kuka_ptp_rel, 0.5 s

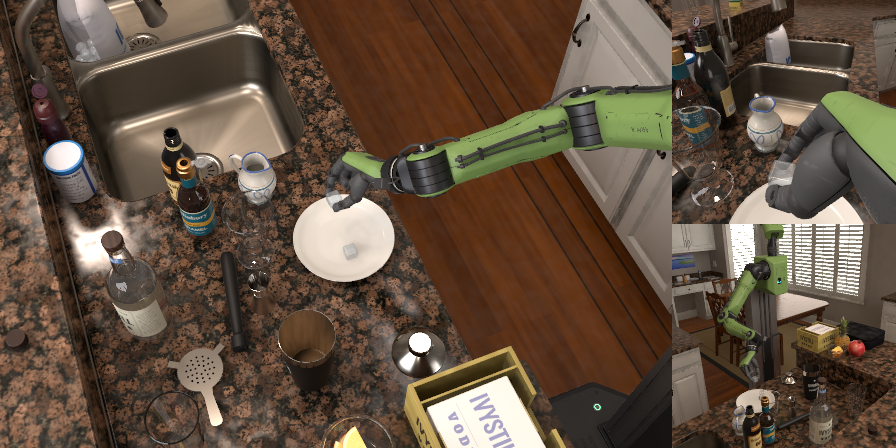R joints -2 44 91 -59 111, 506 -525 1067, 57 1 -82, 7 -100 4, 9, tips 15 30 124, 16 64 125, 6 44 64, -10 42 56. Torso joints 945. Camera 788 259 2318, -18 -50 -85, -93 36 -1

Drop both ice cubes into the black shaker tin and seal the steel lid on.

PTP_REL {A1 6.63, A2 -6.34, A3 9.07, A4 -6.12, A5 -16.85}
GRIP(0.0)
